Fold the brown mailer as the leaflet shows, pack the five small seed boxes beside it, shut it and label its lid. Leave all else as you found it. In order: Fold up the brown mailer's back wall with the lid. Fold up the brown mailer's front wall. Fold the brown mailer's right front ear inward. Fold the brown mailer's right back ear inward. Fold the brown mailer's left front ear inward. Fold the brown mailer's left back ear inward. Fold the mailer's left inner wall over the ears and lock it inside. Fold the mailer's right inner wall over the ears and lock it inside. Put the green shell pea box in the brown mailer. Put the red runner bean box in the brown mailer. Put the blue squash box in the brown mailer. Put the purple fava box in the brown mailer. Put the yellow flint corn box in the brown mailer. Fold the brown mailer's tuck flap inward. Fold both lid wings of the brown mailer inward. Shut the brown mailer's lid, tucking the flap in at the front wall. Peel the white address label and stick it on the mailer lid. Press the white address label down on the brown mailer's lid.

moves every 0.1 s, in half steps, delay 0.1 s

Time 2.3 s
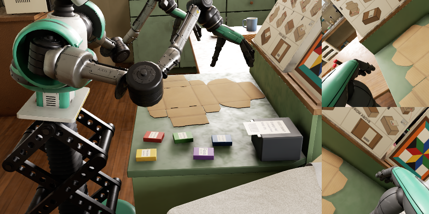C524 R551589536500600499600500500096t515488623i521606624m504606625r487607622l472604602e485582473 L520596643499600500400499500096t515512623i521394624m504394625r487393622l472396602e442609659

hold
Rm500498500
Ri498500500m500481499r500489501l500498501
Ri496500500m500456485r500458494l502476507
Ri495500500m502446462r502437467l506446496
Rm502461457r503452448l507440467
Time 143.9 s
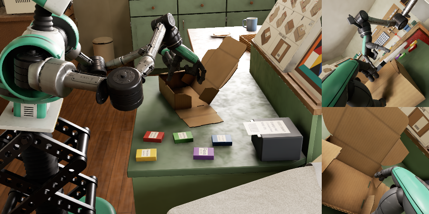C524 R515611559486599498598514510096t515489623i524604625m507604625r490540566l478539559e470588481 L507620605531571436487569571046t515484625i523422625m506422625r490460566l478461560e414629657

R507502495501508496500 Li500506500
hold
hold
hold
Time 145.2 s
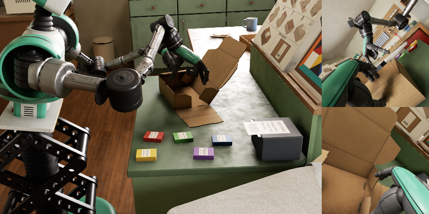C524 R517611557490599500599510501096t515487623i524606624m507606625r490540566l478539559e470588480 L507620605531571436487569571046t515484625i524422626m506422625r490460566l478461560e414629657

Rt500481487i498521485m498518488r496548548l497523542
Rt503484487i498515488m498517487r497578535l490564537
Rt503491492i499509492m499511491r499572507l490581506 Li499506499
Rt499496496r501539492l494557483
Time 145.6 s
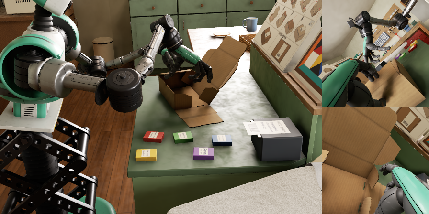C524 R517611557490599500599510501096t515467610i521626611m505625613r486586616l475565604e470588480 L507620605531571436487569571046t515484625i524422626m506422625r490460566l478461560e414629657

Rt498499498m500502498r501516492l501520486
Rr501509495l501506493
R502510500
R504526499
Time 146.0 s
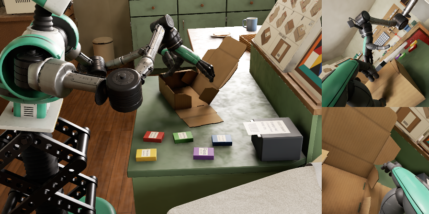C524 R517611557490599500599510501096t515464606i521630607m504630608r488628606l471619590e470588480 L507620605531571436487569571046t515484625i523422625m506422625r490460566l478461560e414629657

R504536499l499504496
R504534499l499504495e497508494
R502530500 Li500506500
R500524500
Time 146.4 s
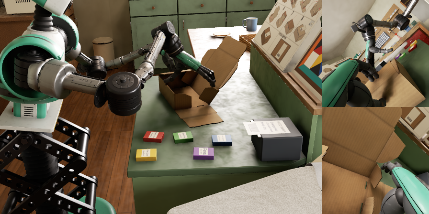C524 R518617557490599500599510501096t515464606i521630607m504630608r488631605l469624585e469591479 L507620605531571436487569571046t515484625i523422625m506422625r490460566l478461560e414629657

R500516500
hold
R500504500
hold
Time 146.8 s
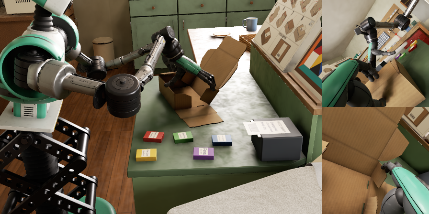C524 R518620557490600500600510501096t515464606i521630607m504631608r488631605l469625583e469592479 L507620605531571436487569571046t515484625i524423626m506422625r490460566l478461560e414629657

Ri500498501r500499501l500499501 Li500505499
R496506499500500500500t500502502m500499501r500494505l502495506
R490510501499504494500t500505504i500496503m500497501
R482514500500506488500t500512509i499491506m500495503
R478516501500508486500t501522512i499485508m501492503
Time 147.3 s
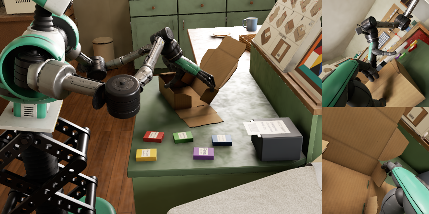C524 R517621557493600500600507500096t515466608i522631606m503630608r488626609l471621588e469592478 L507620605531571436487569571046t515484625i524423625m506422625r490460566l478461560e414629657

R477520503500508486500t501520510i499486508m501493503
R477524503498508486500t501521509i499484508m501494502
R479530503498508486500t501513505i500488506 Li500503500
R481532504498508488500t500507503i500490506m501497502r500498502l501498502 Li500502500
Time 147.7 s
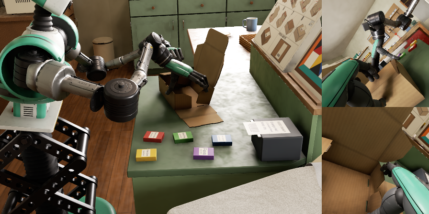C524 R514623558508600501600492495096t515489621i520624610m503622611r488625609l471620589e468594476 L507620605531571437487569571045t515484625i524424625m506422625r490460566l478461560e414629657

R483534504497508490500t500499500m500499502r500496503l501497503
R483534504497506490500t500501500i501491506m500497503r500497502l501498502 Li500501500
R490528503497504494500t500504501i502488507m500496504
R496522501498502502500t501507502i502487507m500495504
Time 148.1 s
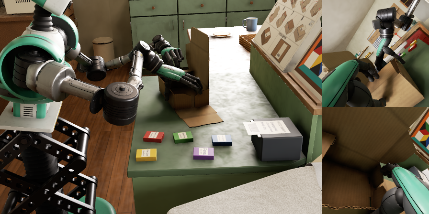C524 R510626558522598499597478489096t515494623i518621613m504620614r488622612l472618592e467597477 L507620606531571437487569571045t515484625i524424625m506422625r490460566l478461560e414629657

R500516500t500476490i502499501m500502501 Li500501500
Rt499474490i502499502
Rt499480491m501503500
Ri502496503 Li500501500
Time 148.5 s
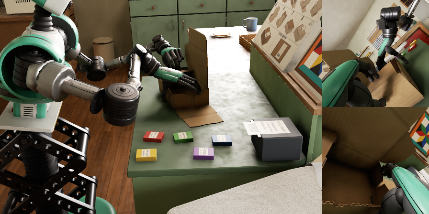C524 R510627558524597498596476488096t515479618i520624612m503622615r488621612l472618592e467598477 L507621606531571437487569571046t515484625i523423625m506422625r490460566l478461560e414629657

Ri502493504
Rt500502501i501490506m502496502r499499501l500499501
R504508501t500503502i500492504m501497501r499497502l500498502
R506506499t501512506i500488506m501495502r500494504l500495504
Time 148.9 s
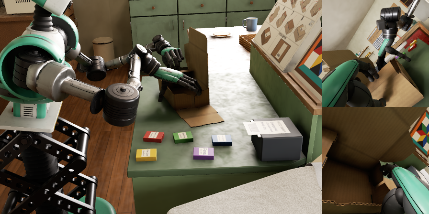C524 R510627558524597498596476488096t515473614i521625612m503623616r488621612l472618592e467598477 L507620606531571437487569571046t515484625i523423626m506422625r490460566l478461560e414629657

R508506499t501522508i499483507m500492502l500496504 Li501500500
R510504499t501527507i499481508m501491502r500497503
R508506499t501525505i499480508m501492502r500499501l500499501 Li501500499
R506508499t501522503i500479508m501493502r500499501l500498501
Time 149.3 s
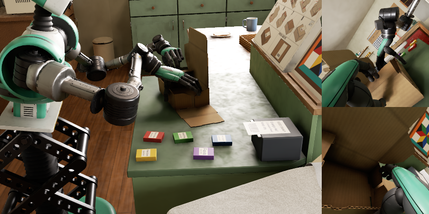C524 R511626558524597498596476488096t515495623i521619615m503615618r488616616l472613596e467597477 L507621606531571437487569571046t515484625i524423626m506422625r490460566l478461560e414629657

R506510497t501519501i500478507m500494502r500498501l500498502
Rt501519500i500478507m500495502r500498502l500498502 Li500501500
R504508499t501515499i500484505m500494503r500498501
Rt499461493i500513498m500503502
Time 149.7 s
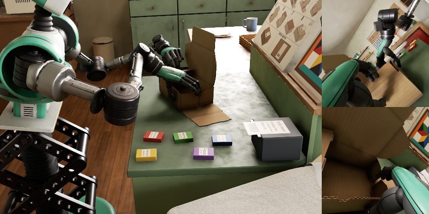C524 R512627558522597498597478488072t516517625i521598623m504608620r488614618l472611598e467597477 L507621606531571437487569571047t515484625i525422625m506422625r490460566l478461560e414629657

Rt499453490m500504502 L500500500500500500500i499502501
Rt500464491m500504501
Rt500493497m500502501
Rt500506502 L500500500
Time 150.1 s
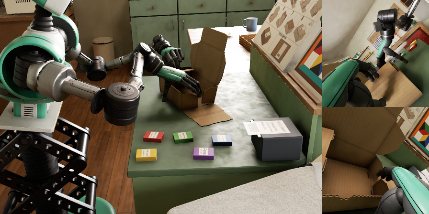C524 R512627558521598498597479488096t515476618i521610621m504613622r488612618l472610599e467597477 L507621606531571437487569571047t515484625i524422626m506422626r490460566l478461560e414629657

Rm500499500
R500498500
hold
Rm500499500 Li500503499
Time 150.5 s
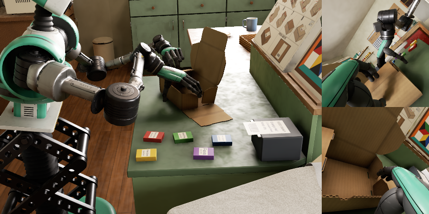C524 R512627558521598498597479488096t515482620i521611621m504613622r488612618l472610599e467597477 L507620606531571437487569571047t515484625i524422626m506422626r490460566l478461560e414629657

hold
hold
hold
hold
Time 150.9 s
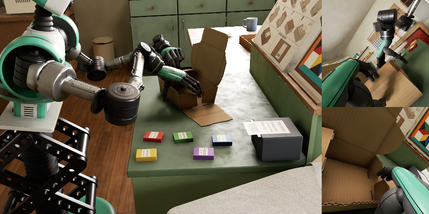C524 R512627558521598498597479488096t515482620i521611621m504613622r488612618l472610599e467597477 L507620606531571437487569571046t515484625i524422625m506422626r490460566l478461560e414629657

R500498500
hold
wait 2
R500480500t500498499i500503499m500502499r500502499l500502498
R502462500500500502500t500497498i500504498m500503498r500503498l500503498
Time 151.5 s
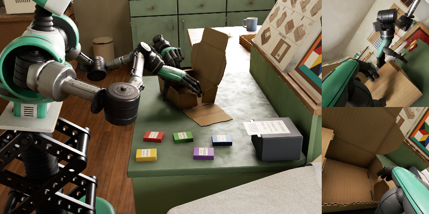C524 R512627558521598498597479488096t515482620i521611621m504613622r488612618l472610599e467597477 L507620606531571437487569571046t515484625i524422625m506422626r490460566l478461560e414629657

R510454501499494510500t498496498i500505497m500504497r500505497l500504497
R520460501500486518500t500498499i500502499m500502499r500502499
R530466500501482524500t502495497i500505497m500505497r500505497l500505496
R534472500502480529500t501498499i500501499m500502499r500502499l500502498
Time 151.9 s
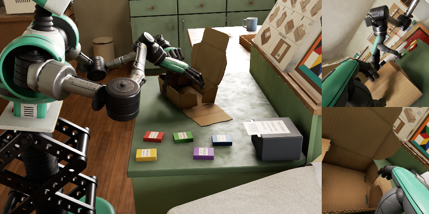C524 R513619558514599498599486493096t514478618i521616618m504616620r488617616l472613596e468594478 L507620606531571437487569571046t515484625i524422625m506422626r490460566l478461560e414629657

R534476502502476531500t498494496i500505495m500505495r500506496l499505495
R532480502500478528500m500504496 Li500503501
R522486501500486518500i500504497r500503497l499504496
Rt501499498l500503497
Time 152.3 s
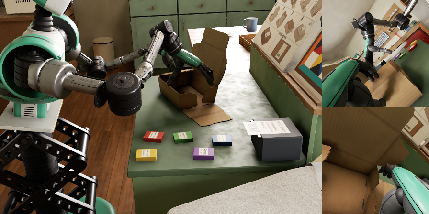C524 R519614558493600499599507508096t514472614i521621614m504621615r488623612l472616593e470590480 L507620606531571437487569571046t515484625i524422625m506422626r490460566l478461560e414629657

Rt502499499
Li499504499
hold
hold
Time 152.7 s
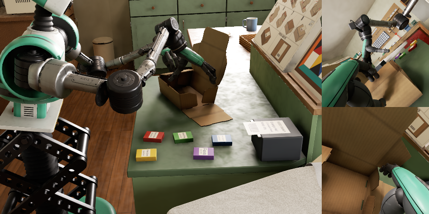C524 R520613559490599499599510511096t515471613i521622613m504623615r487623611l472618592e470590481 L507620606531571437487569571046t515484625i523423626m506422626r490460566l478461560e414629657

R502512498 Li500503499
R506526499
R506530499500498500500
R504526499e497504494
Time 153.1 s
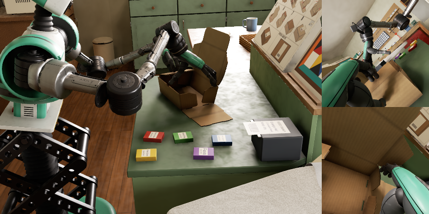C524 R521616558490599499599510511096t515471613i521622613m504623615r487623611l472618592e470591481 L507620606531571437487569571046t515484625i523423625m506422626r490460566l478461560e414629657

R500520498
R498516500
R494514499 Li500502500
R490516499i501497502
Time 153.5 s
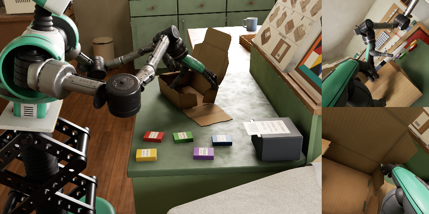C524 R521620558491600499599509512096t515471613i521625612m504623614r487623611l472618592e469592479 L507620606531571437487569571046t515484625i523423625m506422626r490460566l478461560e414629657

R488516498
R486516496i501494504
R484518496499500504500i500492505m501499501
R486520496499500504500i500490506
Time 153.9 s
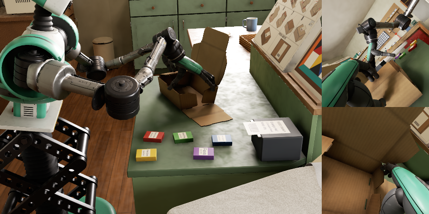C524 R519621558493600500599507512096t515471613i521628610m504624614r487623611l472618592e468593478 L507620606531571437487569571046t515484625i523423625m506422626r490460566l478461560e414629657

R490518499i500489507m501498501
Ri501487507
Ri501486507 Li501501501
Ri501486507
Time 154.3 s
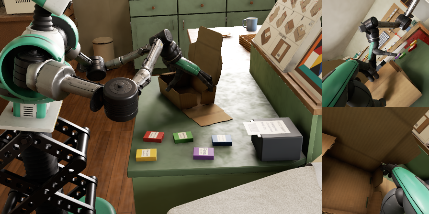C524 R518621558495600500599505512096t515471613i520627611m504622615r487623611l472618592e468594476 L507620606531571437487569571046t515484625i523423625m506422626r490460566l478461560e414629657

Ri501486507
Ri502487507m500501500 Li500501500
R498518500497500508500i502487507
R498524500498502500500
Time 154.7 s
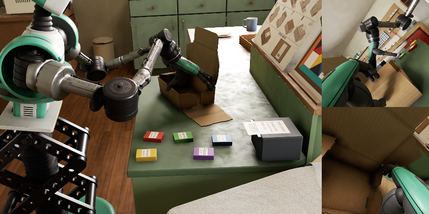C524 R518621558496600500599504511096t515471613i520623613m504622615r487623611l472618592e468593476 L507620606531571437487569571046t515484625i524423626m506422626r490460566l478461560e414629657

R498530502499504494500 Li500501499
R498532502499504492500i503490505
R498532502499504492500
R499532504499506492500
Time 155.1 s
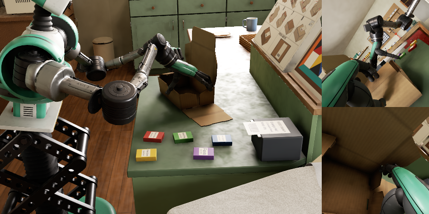C524 R518623558508600501599492509096t515471613i520621614m504623615r487623611l472618592e467595475 L507620606531571437487569571046t515484625i524422625m506422626r490460566l478461560e414629657

R499532506499508492500i502491504 Li500501500
R499532506499508492500i502492504
R501530506499510494500
R501528506499512494500
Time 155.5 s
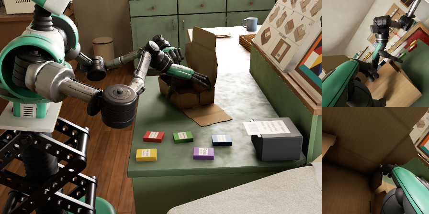C524 R518625559521598502598479503096t515471613i521622614m504623615r487623611l472618592e466598475 L507620606531571437487569571046t515484625i524422625m506422626r490460566l478461560e414629657

R501528506499510496500
hold
Rt500501501
hold
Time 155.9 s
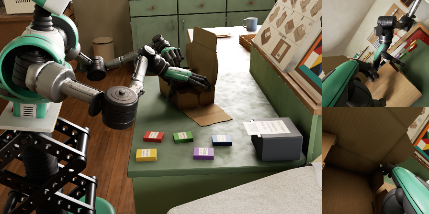C524 R518627560528596500596472497096t515471613i522623613m504623615r487623611l472618592e466600477 L507620606531571437487569571046t515484625i524422625m506422626r490460566l478461560e414629657

hold
R504518502497502506500
R503518504498504504500
R503520504498506504500
R501520504498506504500
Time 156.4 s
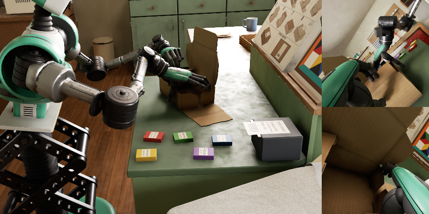C524 R519627561530595499595470495096t514471613i522623613m504623615r487623611l472618591e466600478 L507620606531571437487569571046t515484625i524422625m506422626r490460566l478461560e414629657

R501520504498506504500i501489505e506500513
R503518504499506504500t501500499
hold
R502518502t502501500
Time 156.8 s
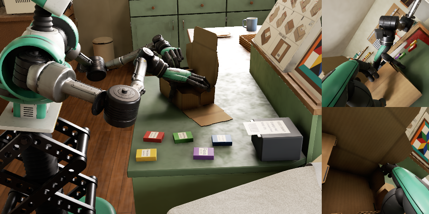C524 R519628561532595498594468491096t514470613i522623613m504623615r487623611l472618592e467600480 L507620606531571437487569571046t515484625i524422625m506422626r490460566l478461560e414630657

Rt502500500i500493504
Rt501505503i499494503m500498500
R504516501t501511506i499492504m500496501
R502514498499498510500t501507504i500493503r500494505l500496504
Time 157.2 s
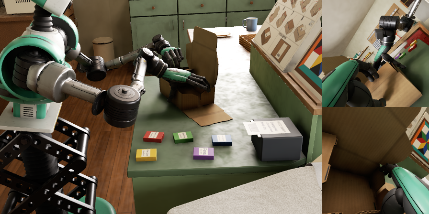C524 R518628562532595498594468491096t514472613i521624613m504623615r487623611l472618592e467600480 L507620606531571437487569571046t515484625i524422625m506422626r490460566l478461560e414630657

R502512496499496510500t501503502i500494503m500498501r500500501l500501499
R502512496499496510500t501498499i500495503r500499500 Li499501501
Rm500498501r500496502l500497502
Rt500500501m501499500r500502498l500502498
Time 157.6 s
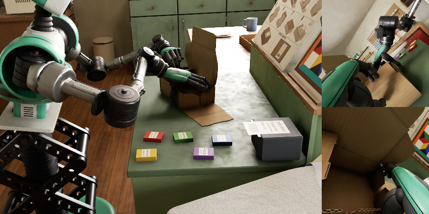C524 R518628561530595499595470494096t515476616i521625612m503622615r487621613l472618592e467600479 L507620606531571437487569571046t515484625i523422626m506422626r490460566l478461560e414630657

Rt500495497i500497502m501501499 Li500501500
Rt500495497i500496502l499504496 L504504499500498500500
Ri500495503m501501500l500501499 L507508493504490501500
Ri500494504 L509514489508482503500i500502499
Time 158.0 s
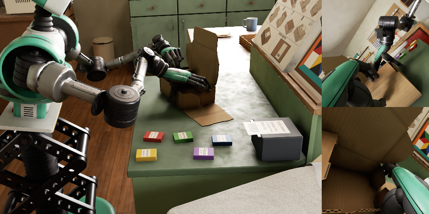C524 R518628561530595499595470494096t515471613i521626611m503624614r487623611l471619591e467600479 L507620606532571437486569571046t515484625i523422626m506422626r490460566l478461560e414630657

Ri500492504 L506514487517482508500
Ri500491505m502498500 L502512484527488512500t500499500i500503499m500501500
L500508484531494512500
Ri500490506m502498501 L498510484532494514500i501500500m500503500
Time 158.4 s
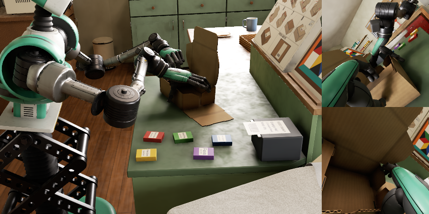C524 R519628561530595499595470494096t515471613i521626611m504624614r487623611l471619591e467600479 L508623604533581451475557578045t515484625i523424625m506423626r490460566l478461560e412628660

Ri500489506 L498512488532494514500t501492499i500502500m500504499r500500499l501500499
L499512492529496512500r500500498l501500498
R502512498i499488506 L502510496517498508500t501492499i500504500m500503499r500500497
Ri499487506 L502504496508498503500i500504500l500500498
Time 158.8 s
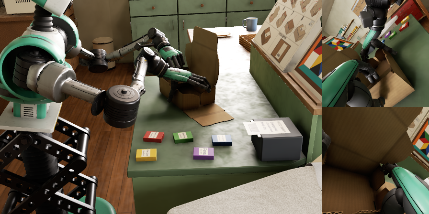C524 R519628561530595499595470494096t515471613i522625612m504623615r487623611l471619591e467600479 L507625602526592471468537587039t514480624i523426625m506426625r490460565l479461558e416622663

Lt502494499m500502500r500500498
Ri499487507 Lr500499498l500499498
Ri499487507 Lr500499498
Ri499486507 Lm500501500r500499497l500499498
